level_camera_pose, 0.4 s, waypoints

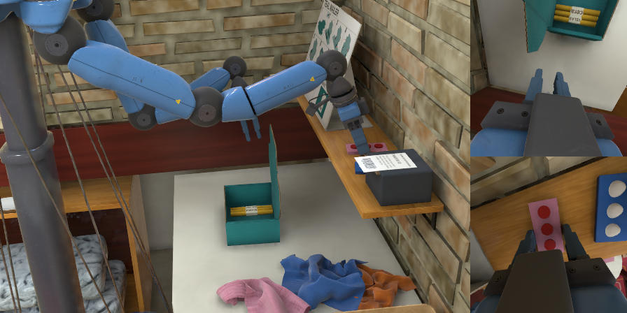R 285 628 1422, 35 94 -2, -6 0 -100, 53. L 14 744 1799, 21 96 -16, -98 21 -3, 24. Base. Camera 946, -2 41 91, 100 6 0
R571657605535594498494500400053 L504686700521596484402521497024 B500500500

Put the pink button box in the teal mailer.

R571657606535594498494500400044
